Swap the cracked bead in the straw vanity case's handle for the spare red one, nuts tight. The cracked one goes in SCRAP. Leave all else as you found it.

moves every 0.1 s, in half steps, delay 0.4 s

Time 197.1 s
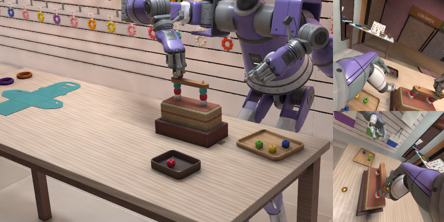C521 R502629676499600501520501402015t515532624i523561626m506562625r490541562e466591766 L556623641422557525531500595022t515479624i515427625m506457574r490460566e651647680

R502500499500614500500
R502500499501612502500
R503498501501596502500t501510497i500495499m500495498e565488432
R503498501501556502500t500502500i500499500m500499500r500500501
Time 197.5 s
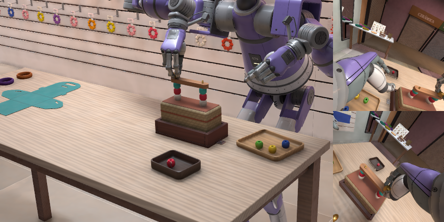C521 R503629676500600500452500412014t515532624i523560625m506562625r490542559e471583760 L556623641422557525531500595022t515479624i515427625m506457574r490460566e651646680

R503500501502510499500t500499500i500501500m500501500
R501500502502470499500t500498500i499501500m500501500
R501500502502436499500t500498499i499502499m500501499e460502542
R501500502499410498500t500497500i500502500m500502500
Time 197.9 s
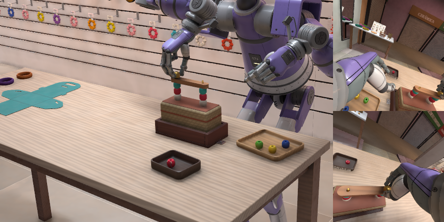C521 R502629676500600500404500472015t515532624i524561625m506562625r490542557e484578745 L556624641422557525530500595022t515479624i515427625m506457574r490460566e651647680

R501500502499394498500t500494500i500506500m500506500r500499502e436520574
R498500501500390500500t500495500m500506499r500499505
R498498501500390500500t500497500i500503500m500503500r500499505
R498500501499392498500r500499505e459546552
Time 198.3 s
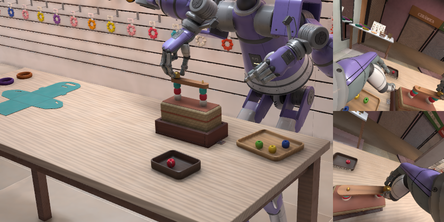C521 R503629676500600501414500449020t515530624i523564625m506565626r490542558e478579752 L556623641422557525531500595022t515479624i515427625m506457574r490460566e651647680

R497500499499394498500m500499500
R497500499499396498500
R497500499501400497500t501503500i500497500m501497500r500500501
R497500499502396499500t501509500i500494500m501492500
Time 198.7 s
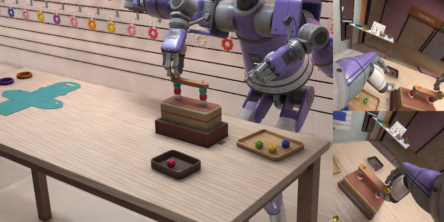C521 R503629676499600501476500403030t515524624i523569626m506570625r490541563e467587765 L556623641422557525531500595022t515479624i515427625m506457574r490460566e651647680

R499502498500398500500t500510500i500494500m500490500
R501502497497428499500t500505500i500494500m500494500
R502500499499468498500t500502499i500498499m500499499
Rt500509497i500497499m500498498r500500499
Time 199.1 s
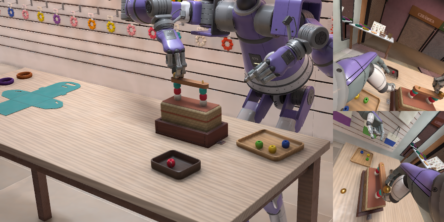C521 R502629676500600500542501409029t515525624i523568626m506569625r490540565e465595765 L556623641422557525531500595022t515479624i515427625m506457574r490460566e651647680

R500502500501498502500t501515495i499496498m500495497r500500497
Rt501517495i499494498m499493497
Rr500500497
R500500500500504500500i499494498r500500497
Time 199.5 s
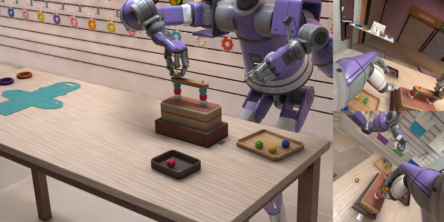C521 R502629676501600500581499442018t515529625i523562626m506562626r490540566e469600757 L556623641422557525531500595022t515479624i515427625m506457574r490460566e651647680

R500500500500526500500t501510497i499496499m500495499
R500500500500552500500r500501497
R500500500500576500500
R500500500500592500500t500512497i500495499m500495498r500501497e486460543
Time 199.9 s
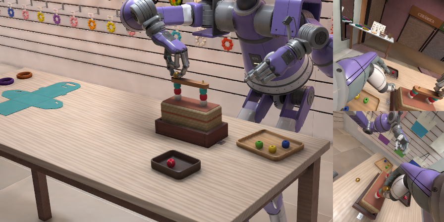C521 R502629676500600500582500443015t515532624i523561625m506562625r490540563e469600756 L556623641422557525531500595022t515479624i515427625m506457574r490460566e651647680

R501500502500602500500t500513496i499494498m500494497
R503500501500602500500t500515495i499493498m500493497r500501498
R502500499500604500500e521450483
R502500499500610500500m500492497r500501499
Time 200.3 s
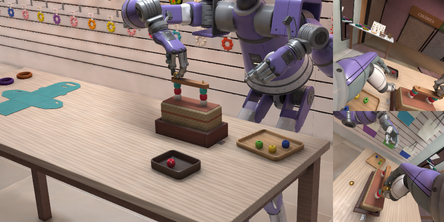C521 R502629676500600500550500414015t516532624i523562625m506562625r490541559e466596765 L556623641422557525531500595022t515479624i515427625m506457574r490460566e651646680

R502500499500612500500t502514496r500501499e545452447
R502500499500612500500
R502500499500614500500
R502500499501612502500e572480420
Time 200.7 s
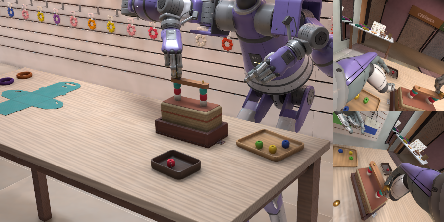C521 R502629676500600501477501403015t515533624i524561625m506562625r490542556e469585763 L556624641422557525531500595022t515479624i515427625m506457574r490460566e651647680

R502500499503588501500t501507498i499497499m500496499
R502500499503550501500t500501500i500501500m500501500
R500500500500502500500t500499500
R501500502500464500500t500499500i500501500m500501500
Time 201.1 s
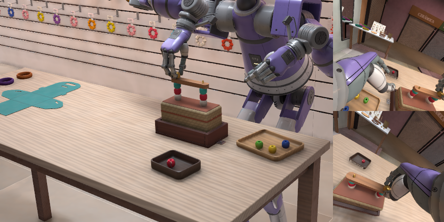C521 R503629676501600499413500450015t515532624i524561625m506562625r490543556e481579748 L556623641422557525531500595022t515479624i515427625m506457574r490460566e651647680

R501500502502430499500t500498500i500502500m500502500e456504546
R500500500502404499500t500497500i500503500m500503500
R500500500499392498500t500495500i500505500m500506500r500498504e436524574
R499498503499390498500m500504500r500499505
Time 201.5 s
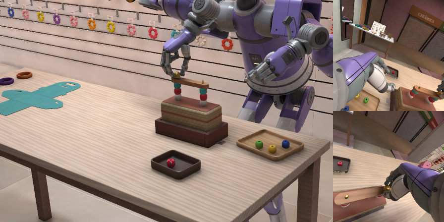C521 R503629676500600500404500473018t515531624i524563625m506563625r490543556e483579746 L556623641422557525531500595022t515479624i515427625m506457574r490460566e651647680

R498498501499390498500r500499505e451538564
R498500501499392498500r500499506
R497500499499396498500t500499500
R497500499499396498500r500499504
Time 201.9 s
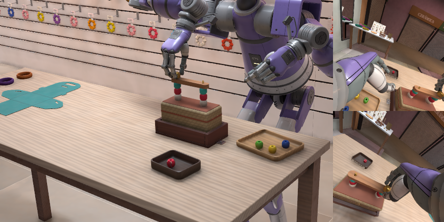C521 R503629676500600501443500418027t515527624i524567625m506568626r490542558e471583760 L556623641422557525531500595022t515479624i515427625m506457574r490460566e651647680

R497502499499396498500t500504500i500496500m500496500
R499502498500396500500t500509500i500491500m500490500
R499502498500400500500t500503499i500498499m500498499
R499500498499434498500t501508498i499496499m500496498r500500499
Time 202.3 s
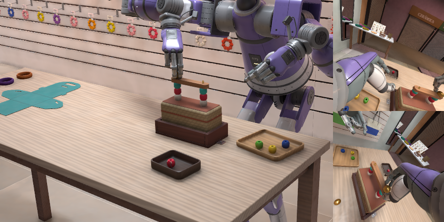C521 R503629676499600501518501402029t515525624i524569625m506569626r490540565e465593766 L556623641422557525531500595022t515479624i515427625m506457574r490460566e651647680

R500500500500480500500t501513496i499495498m500495497r500500497
R501500502501524502500t501516496i499493499m500493498
R500500500501556502500i499494498r500500497
R500500500498580501500r500500497e479468548
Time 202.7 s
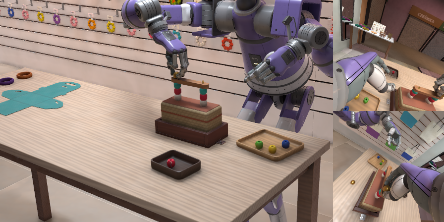C521 R502629676500600500578500438020t515530624i524564625m506564625r490540566e469601757 L556623641422557525530500595022t515479624i515427625m506457574r490460566e651647680

R503500501498596501500i499494498
R503500501500602500500r500501497
R502500499499602498500t501513496m500493497
R502500499500604500500r500501497
